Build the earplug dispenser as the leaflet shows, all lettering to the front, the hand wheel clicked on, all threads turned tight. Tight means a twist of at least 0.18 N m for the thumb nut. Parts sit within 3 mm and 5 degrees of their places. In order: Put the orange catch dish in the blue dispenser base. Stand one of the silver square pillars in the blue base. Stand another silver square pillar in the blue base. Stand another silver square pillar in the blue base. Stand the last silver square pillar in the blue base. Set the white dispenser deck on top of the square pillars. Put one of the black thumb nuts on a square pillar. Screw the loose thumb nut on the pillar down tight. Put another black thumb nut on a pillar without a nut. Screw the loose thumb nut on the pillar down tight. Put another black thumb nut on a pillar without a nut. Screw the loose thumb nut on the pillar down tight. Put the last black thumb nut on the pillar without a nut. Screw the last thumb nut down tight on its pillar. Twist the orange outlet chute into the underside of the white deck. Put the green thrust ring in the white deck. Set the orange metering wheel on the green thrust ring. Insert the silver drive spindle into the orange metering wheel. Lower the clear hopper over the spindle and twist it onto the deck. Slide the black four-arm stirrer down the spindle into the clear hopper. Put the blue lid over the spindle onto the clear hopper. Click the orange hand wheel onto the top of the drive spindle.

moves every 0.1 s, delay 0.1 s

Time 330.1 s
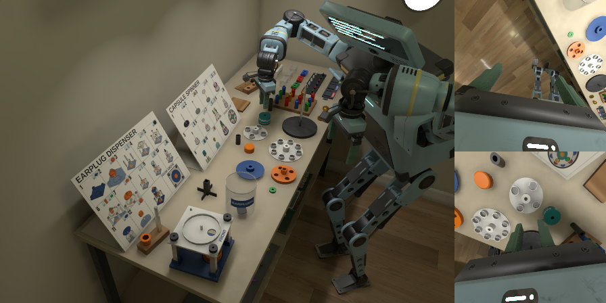C538 R540725614500600500462500592030e573658680 L584675472500600500476500597110e656618441

R499503541500481500500
R499502541500481500500
R499503541501482500500
R499503541501482500500
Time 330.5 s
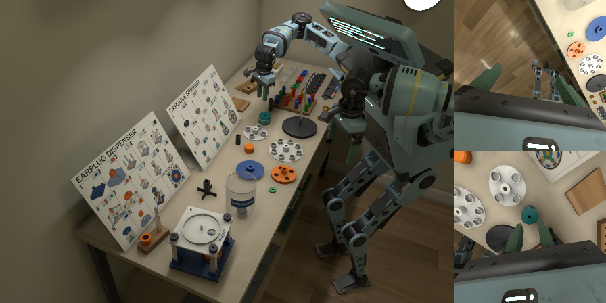C538 R539727634500600500436500576030e587667694 L584675472500600500476500597110e656618441

R499503542500481500500
R499503542500481500500
R499503541500482500500
R499504541500482500500
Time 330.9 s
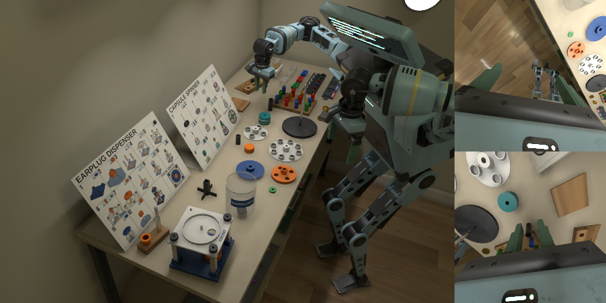C538 R539728650500600500419500559030e596672699 L584675472500600500476500597110e656618441

R499503541500481500500
R499503541501481500500
R499503541501481500500
R500503541500481499500
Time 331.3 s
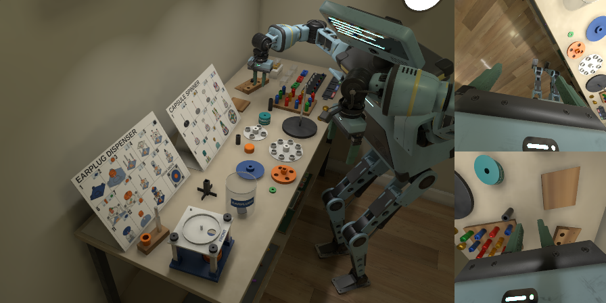C538 R538729670500600500405500531030e607677703 L584675472500600500476500597110e656618441

R499503542500482500500e513509502
R499503541500482500500e511509502
R499503541500481500500e509509501
R499503541501481500500
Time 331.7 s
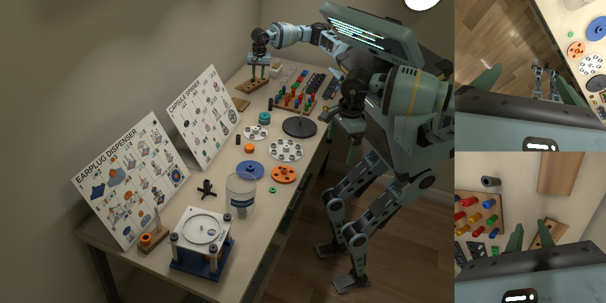C538 R537731688500600499400500503030e613681705 L584675472500600500476500597110e656618441

R499503541501482500500
R499504541500482500500
R499503541500481500500
R499504541500481500500
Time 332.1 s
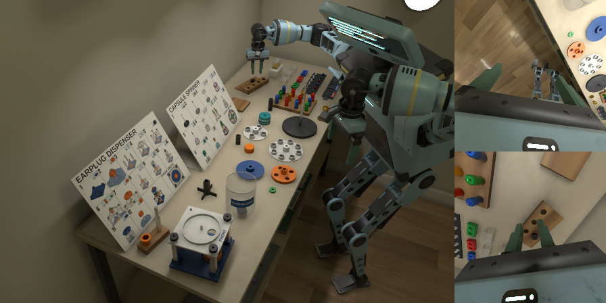C538 R537732706500600499403500476030e614681705 L584675472500600500476500597110e656618441

R499508540501482500500
R499514538501483500500
R499525532500485500500
R499534524500489501500
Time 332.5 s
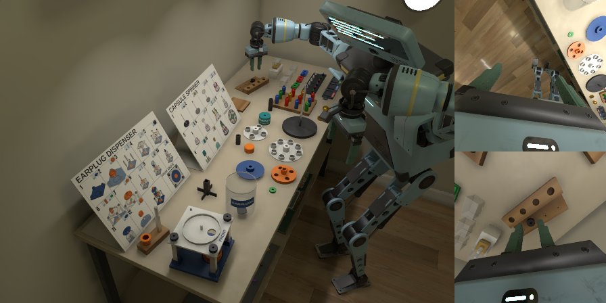C538 R536737720500600500411500455030e612680705 L584675472500600500476500597110e656618441

R500530516501493501500
R500519510501495500500
R500508504
hold
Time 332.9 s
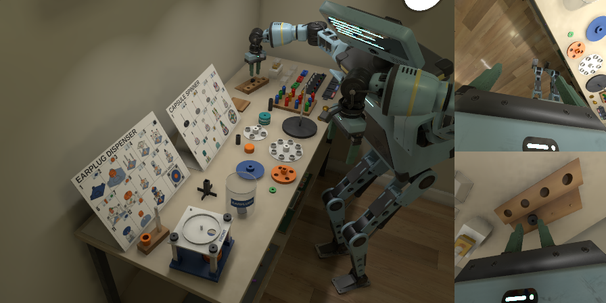C538 R536748727500600500416500446030e608679704 L584675472500600500476500597110e656618441

hold
R499500500
hold
R500502500
R498509501
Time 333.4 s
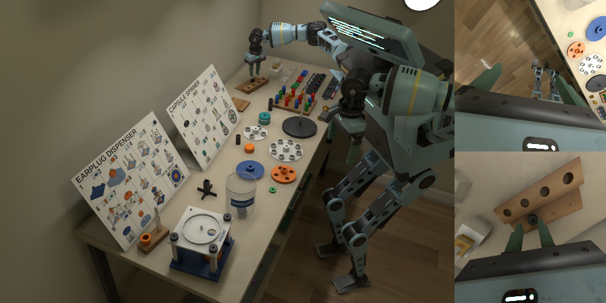C538 R536748727500600500416500446030e608679704 L584675472500600500476500597110e656618441

R496517501
R496520501500500501500
R498517500
R499510500
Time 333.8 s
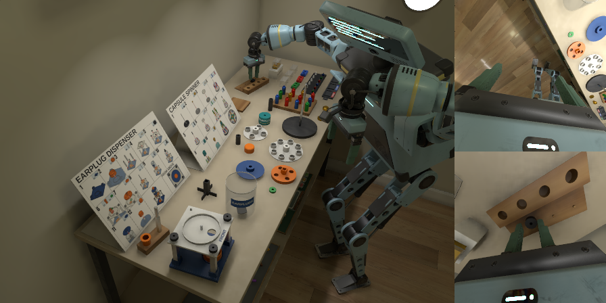C538 R535754727500600500416500446030e605678703 L584675472500600500476500597110e656618441

hold
hold
R500499500500500500484
hold
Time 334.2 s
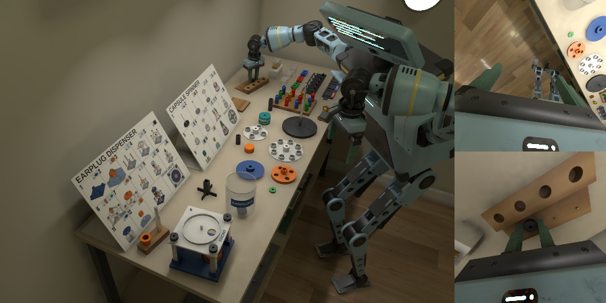C538 R534757727500600500416500446030e604678702 L584675472500600500476500597110e656618441

hold
hold
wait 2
R500489500
R500477499
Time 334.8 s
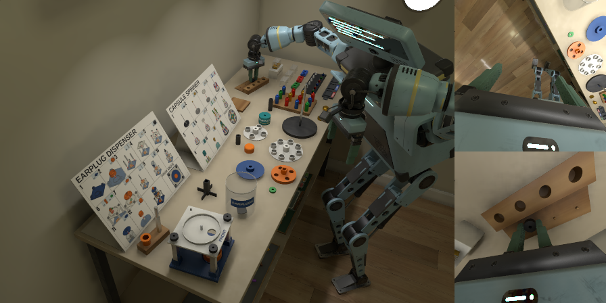C538 R534756727500600500416500446024e605678703 L584675472500600500476500597110e656618441

R500463495499499500500
R500454490499498499500
R500453480500496499500
R500460469500494499500
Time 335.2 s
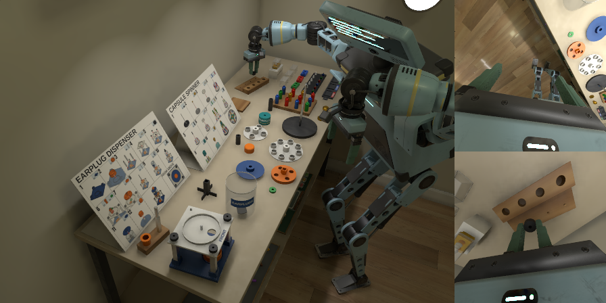C538 R534739724499600499417499444024e609678704 L584675472500600500476500597110e656618441

R500474458500492499500
R499487450500491499500
R499494446500490500500
R499496445499489500500
